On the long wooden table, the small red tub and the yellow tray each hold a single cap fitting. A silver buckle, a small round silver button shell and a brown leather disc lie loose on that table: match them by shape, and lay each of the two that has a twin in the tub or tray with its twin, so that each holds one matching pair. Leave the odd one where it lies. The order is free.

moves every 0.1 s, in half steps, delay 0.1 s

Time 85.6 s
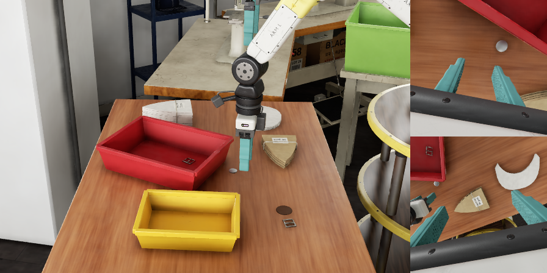C527 R535614625500600500520500598110e621524632 L530682569500600500520500598049e582545549

L501500502500502500500
L495504511500510500500
L488508524500516500500
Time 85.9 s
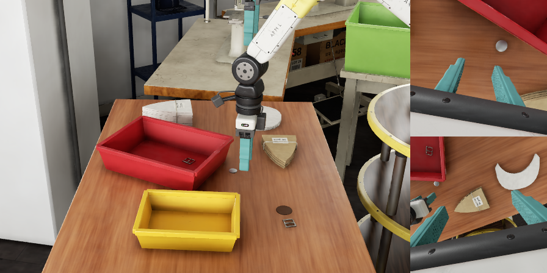C527 R535614625500600500520500598110e621524632 L530683569500600500521500598049e581546549

L480514534500520500500
L476520539500524500500
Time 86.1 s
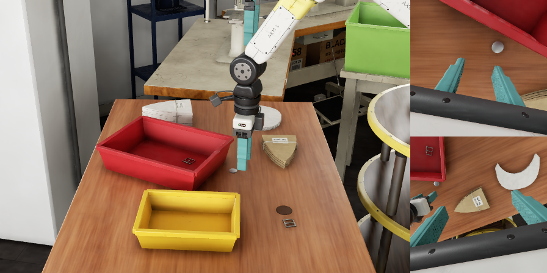C527 R535614625500600500520500598110e621524632 L528684572500600500528500596049e579548550

L478526538500524500500
L482528530498524501500
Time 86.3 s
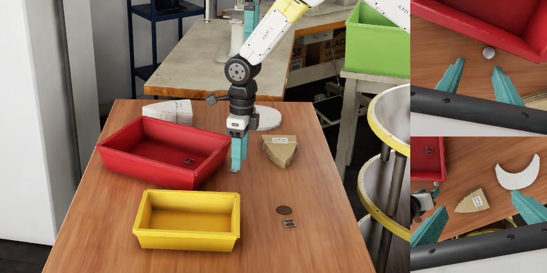C527 R535614625500600500520500598110e621524632 L525687577501600500537500593049e576552552

L490526517500522503500
L497524510501520502500
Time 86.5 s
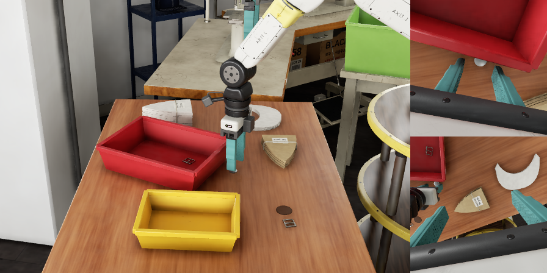C527 R535614625500600500520500598110e621524632 L523690580500600500546500589049e575555554

L500520503
L501516502500504500500
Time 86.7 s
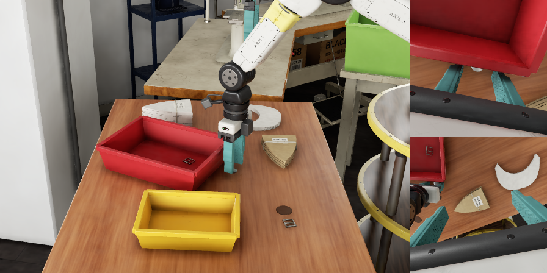C527 R535614625500600500520500598110e621524632 L523693580500600500551500586049e573557554

hold
hold
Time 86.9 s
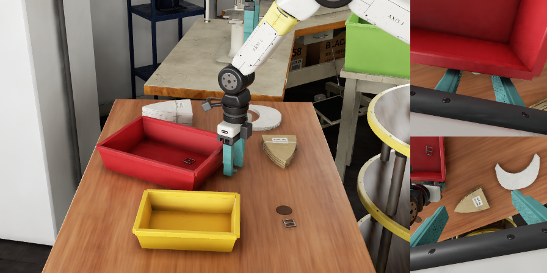C527 R535614625500600500520500598110e621524632 L523694581500600500552500585049e573558554

hold
L502500499500500500460
L502500499500500500460
L503498500500500500460
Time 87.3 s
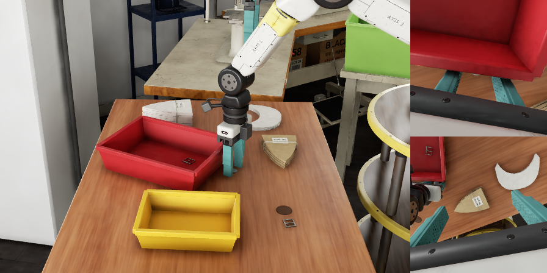C527 R535614625500600500520500598110e621524632 L523694580500600500552500585049e573558554

hold
L500498500500500500460
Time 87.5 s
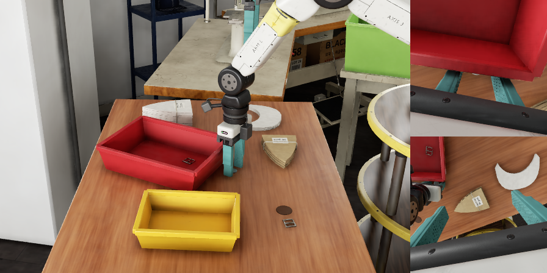C527 R535614625500600500520500598110e621524632 L523694581500600500552500585026e573558554

L500500500500500500474
L503498500
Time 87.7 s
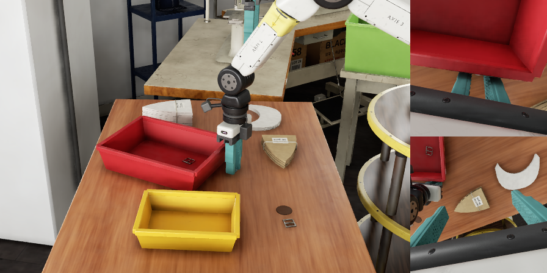C527 R535614625500600500520500598110e621524632 L523694580500600500552500585021e573558554

L503486500
L502470499
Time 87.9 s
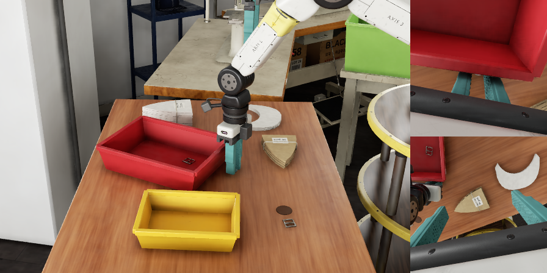C527 R535614625500600500520500598110e621524632 L523693581500600500552500585021e573558554

L502454499
L503444500
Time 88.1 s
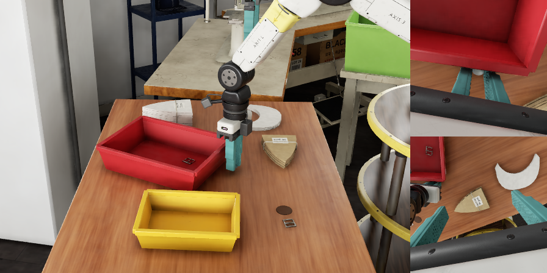C527 R535614625500600500520500598110e621524632 L523688580500600500552500585021e575554553

L503452500
L501466502
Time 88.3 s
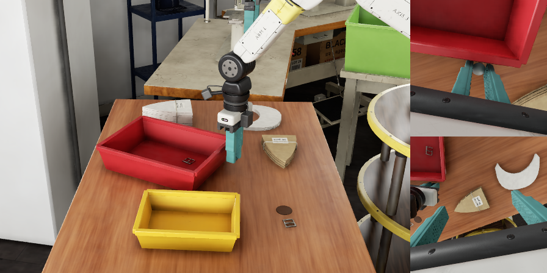C527 R535614625500600500520500598110e621524632 L523683581500600500552500585021e577551552

L500482500
hold
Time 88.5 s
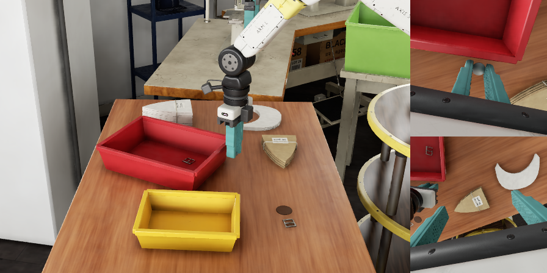C527 R535614625500600500520500598110e621524632 L523681581500600500552500585021e578550552

hold
hold
L500480497501506502500
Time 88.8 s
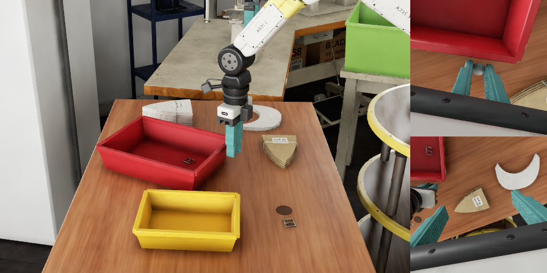C527 R535614625500600500520500598110e621524632 L523681581500600500552500585021e578550552

L497462490500512500500
L488458462500514500500
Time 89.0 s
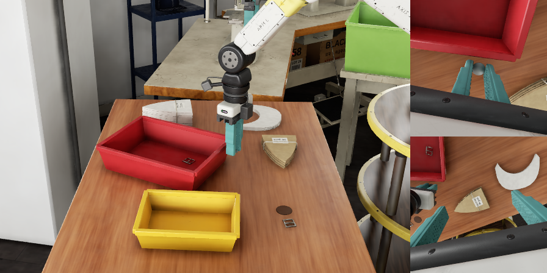C527 R535614625500600500520500598110e621524632 L522677580500600500556500583021e580548550

L475464432500516500500
L466476411500516500500
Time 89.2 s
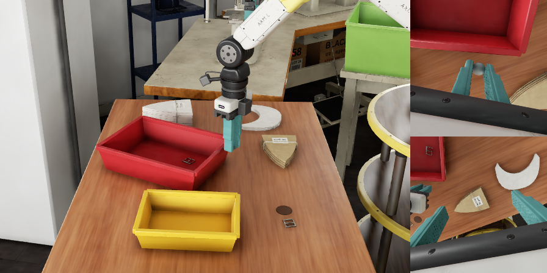C527 R535614625500600500520500598110e621524632 L519673572500600500561500579021e580546545

L461490405500518500500
L461498402500518500500
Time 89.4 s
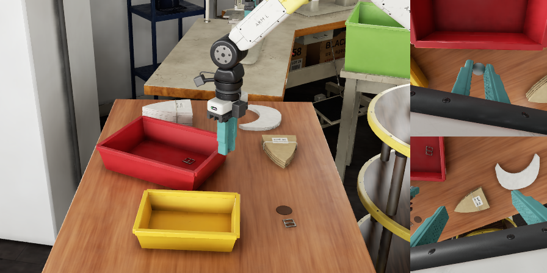C527 R535614625500600500520500598110e621524632 L515672562500600500566500575021e580548538

L463498404500518500500
L461498402498518501500
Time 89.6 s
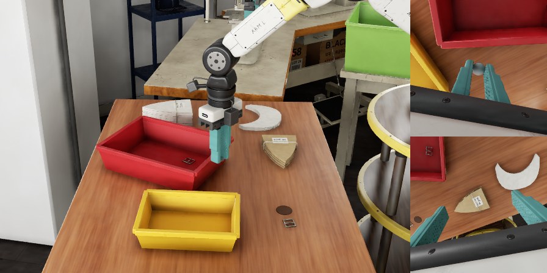C527 R535614625500600500520500598110e621524632 L510672551501600500571499570021e579551532

L461500402498518501500e488538442
L463502404500518500500e486544443
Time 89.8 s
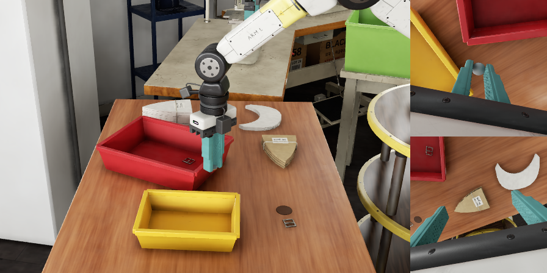C527 R535614625500600500520500598110e621524632 L506672540500600500576500565021e578554525

L463508404501516502500
L466524411500516503500
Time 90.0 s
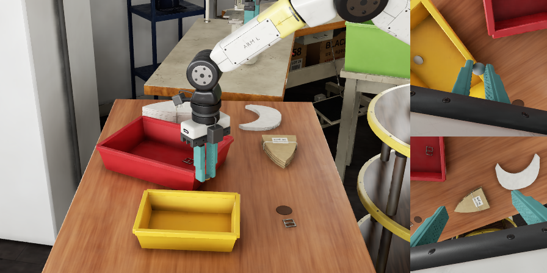C527 R535614625500600500520500598110e621524632 L501673529500600501580499560021e576559519

L471540425498516501500
L480552448498516501500
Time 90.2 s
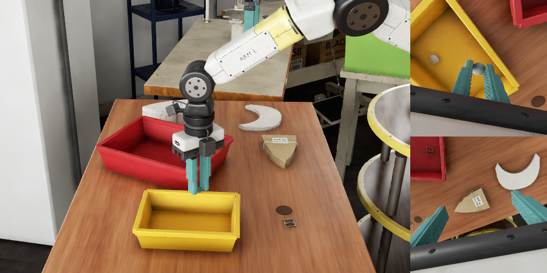C527 R535614625500600500520500598110e621524632 L497677520500600500584499554021e574565516

L487558468498514501500
L493554483498510501500
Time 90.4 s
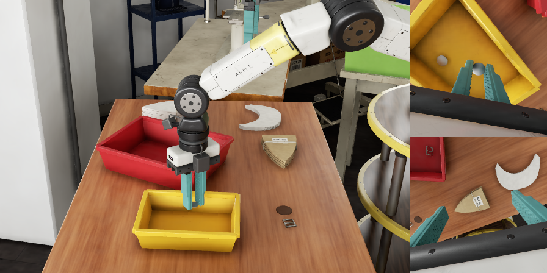C527 R535614625500600500520500598110e621524632 L496684516500600500587500549021e572572514

L499546491
L502532496
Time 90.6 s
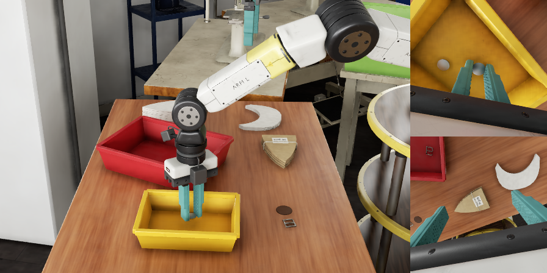C527 R535614625500600500520500598110e621524632 L495690515500600500588500548021e571576513

L503520500
L502510503
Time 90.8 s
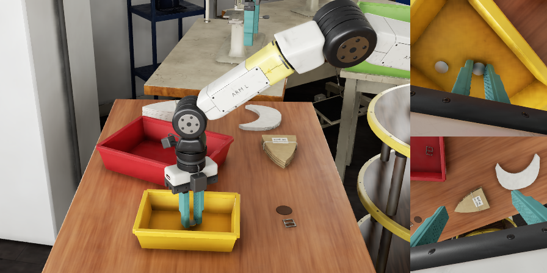C527 R535614625500600500520500598110e621524632 L495692515500600500588500548021e571577513

hold
hold
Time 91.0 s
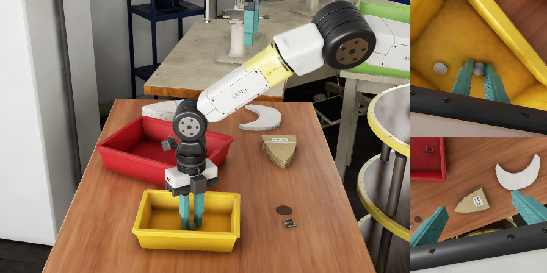C527 R535614625500600500520500598110e621524632 L495693515500600500588500548021e571578513

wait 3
L502496503
hold
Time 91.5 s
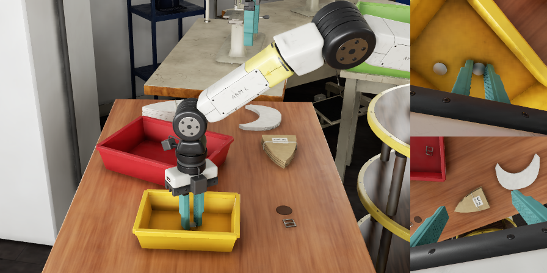C527 R535614625500600500520500598110e621524632 L495693515500600500588500548021e570577513

hold
hold
L503498500500500500515
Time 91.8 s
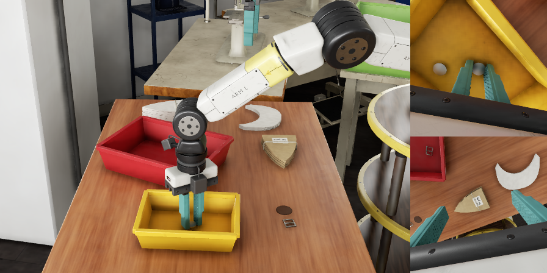C527 R535614625500600500520500598110e621524632 L495693515500600500588500548021e570577514

hold
hold
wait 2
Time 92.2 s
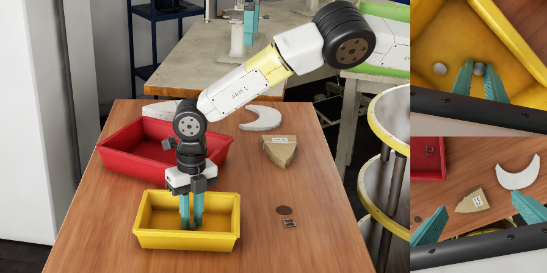C527 R535614625500600500520500598110e621524632 L495693515500600500588500548031e570577513

hold
hold
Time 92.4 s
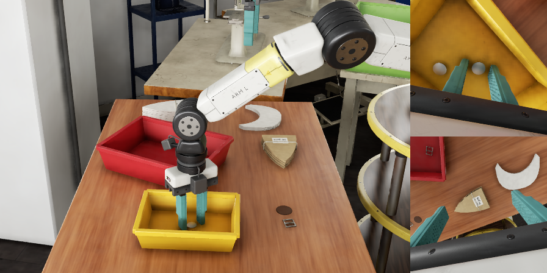C527 R535614625500600500520500598110e621524632 L495693515500600500588500548036e570577513

hold
L504480502500502500500
L511460502500504500500
L530440503500506500500
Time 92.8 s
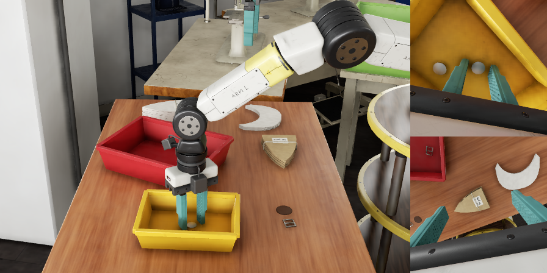C527 R535614625500600500520500598110e621524632 L496690515500600500588500547036e572574513

L551430505500510500503
L571430506500512500500
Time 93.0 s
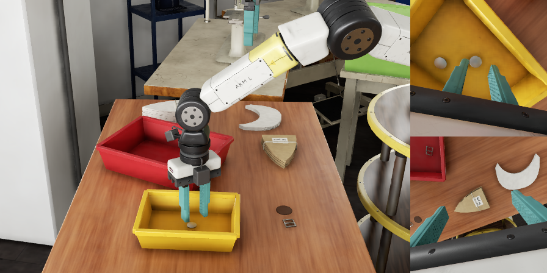C527 R535614625500600500520500598110e621524632 L500683515500600500590500544036e576565512

L586442507500512500506
L595460508502514499500
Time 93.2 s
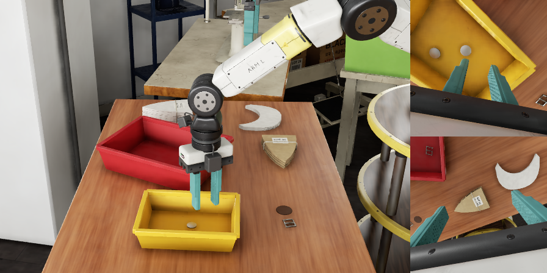C527 R535614625500600500520500598110e621524632 L508676516500600500592501540036e583554511

L601476511502514499508
L605494508499514498500
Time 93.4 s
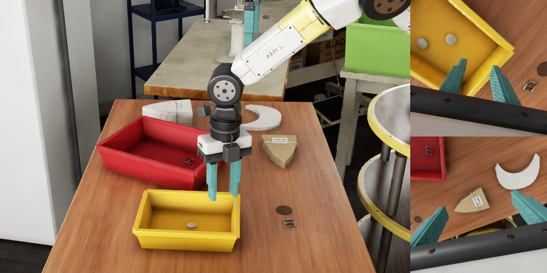C527 R535614625500600500520500598110e621524632 L519672517499600500594500535045e589546510

L605508508499514498504
L600520509502514499500
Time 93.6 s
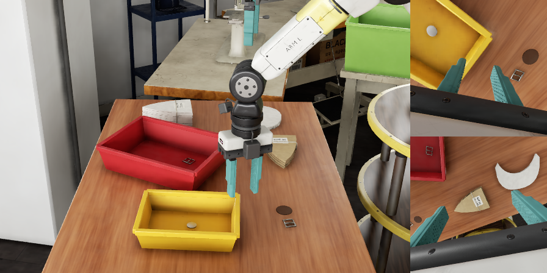C527 R535614625500600500520500598110e621524632 L530672518499600499595501530049e594541510

L592530508502514499503
L576534507502512499500
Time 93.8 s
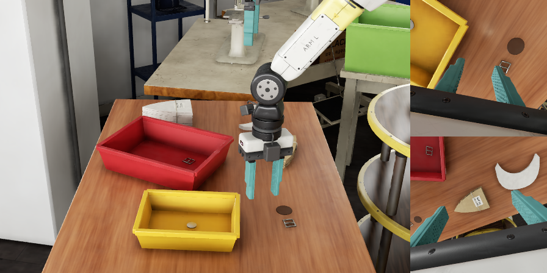C527 R535614625500600500520500598110e621524632 L541675518499600500597501525052e597538509

L558532505500510500500
L542524504499510498500
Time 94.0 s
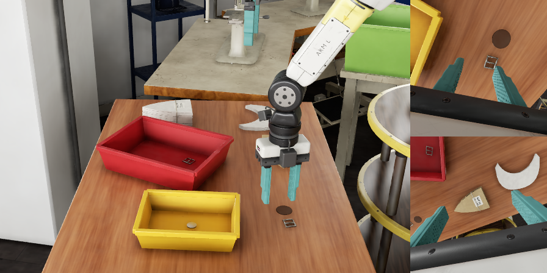C527 R535614625500600500520500598110e621524632 L548679519499600500598500520052e598538509

L528516505499508498500
L514508502
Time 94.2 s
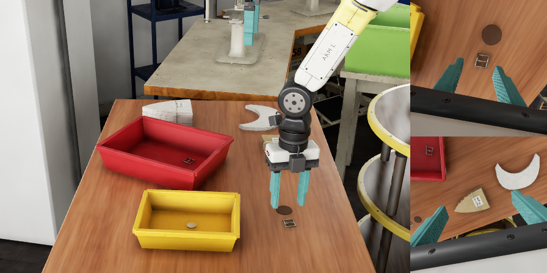C527 R535614625500600500520500598110e621524632 L552682519500600500599500517052e597538510

L506500501
hold
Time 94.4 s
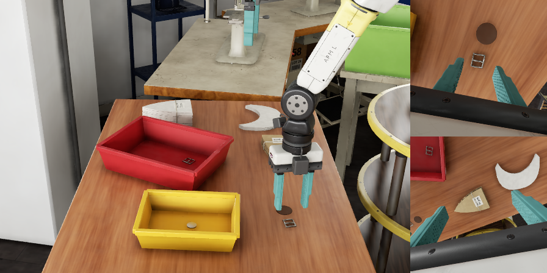C527 R535614625500600500520500598110e621524632 L553683519500600500599500516052e597538510

hold
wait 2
L500500500
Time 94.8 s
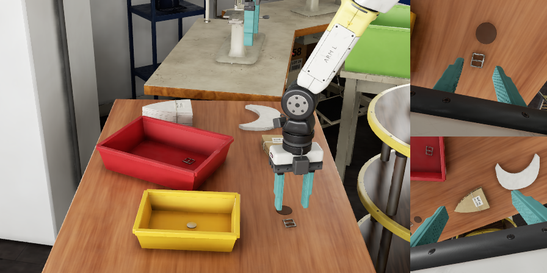C527 R535614625500600500520500598110e621524632 L553682519500600500599500516052e597538510

hold
hold
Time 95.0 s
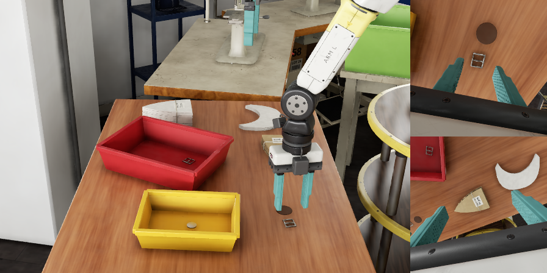C527 R535614625500600500520500598110e621524632 L553683519500600500599500516052e597538510

hold
L502516499
L500536497
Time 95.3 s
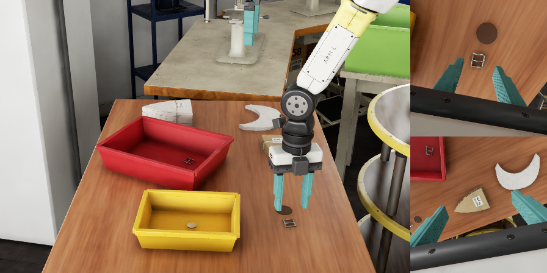C527 R535614625500600500520500598110e621524632 L553683519500600500599500516052e596539510

L500542497
L502540499
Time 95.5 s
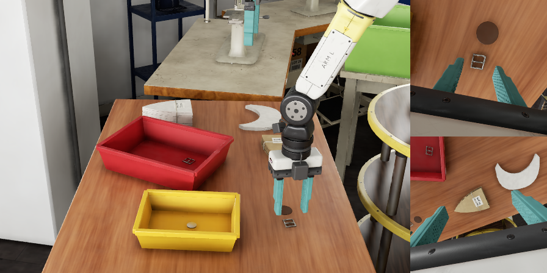C527 R535614625500600500520500598110e621524632 L553688519500600500599500516052e593543510

L503532500
L503520500
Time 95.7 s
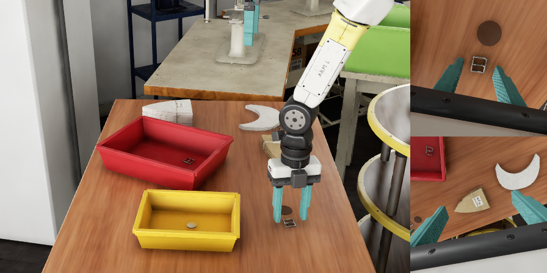C527 R535614625500600500520500598110e621524632 L553693519500600500599500516052e590545510

L500508500
L501502502
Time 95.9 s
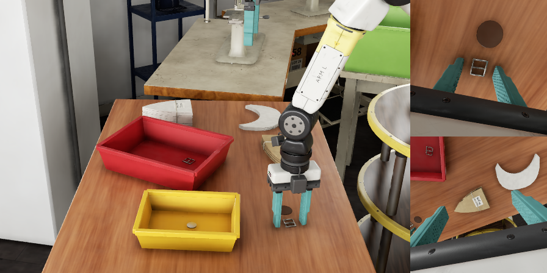C527 R535614625500600500520500598110e621524632 L553694518500600500599500516052e589546510

hold
hold
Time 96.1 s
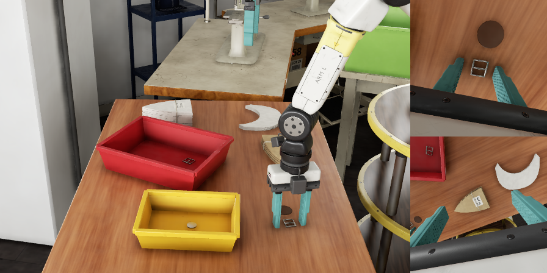C527 R535614625500600500520500598110e621524632 L553694518500600500599500516052e589546510

L503500500500500500460
L503500500500500500460
L503500500500500500460
L503500500500500500460
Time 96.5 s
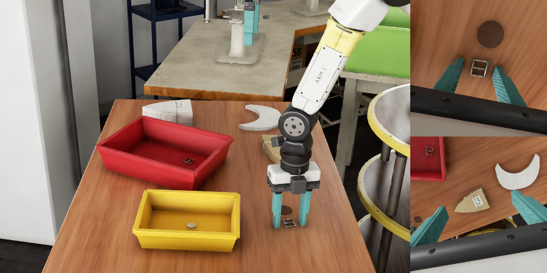C527 R535614625500600500520500598110e621524632 L553694518500600500599500516038e589546510

L501502502500500500473
hold
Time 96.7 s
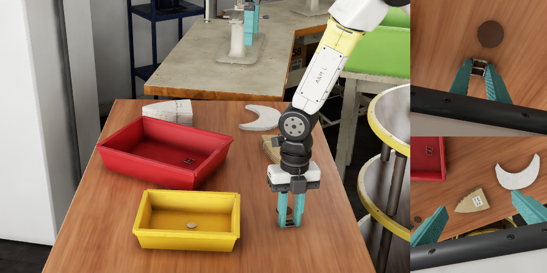C527 R535614625500600500520500598110e621524632 L553694518500600500599500516025e589546510

L501492502e504500492
L500476503
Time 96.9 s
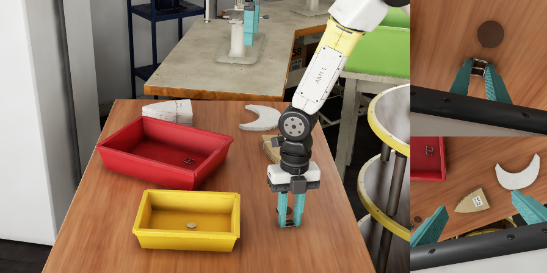C527 R535614625500600500520500598110e621524632 L553694518500600500599500516025e589546510

L491458511
L479446525
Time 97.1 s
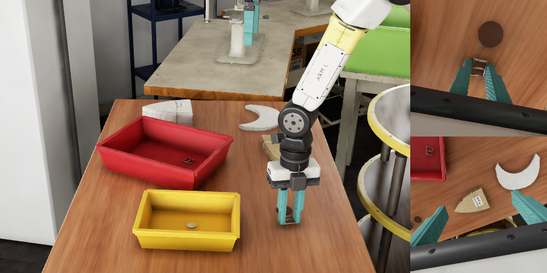C527 R535614625500600500520500598110e621524632 L552690519500600500599500516025e592543509

L471448528
L474462526
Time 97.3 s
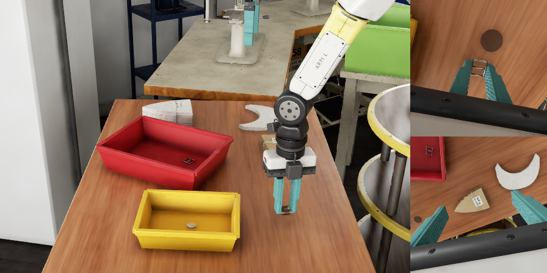C527 R535614625500600500520500598110e621524632 L548684523500600500599500516025e594541510

L484480516
L495492506
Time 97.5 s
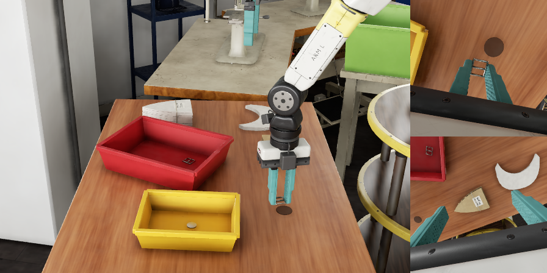C527 R535614625500600500520500598110e621524632 L546682524500600500599500516025e594540511

hold
hold
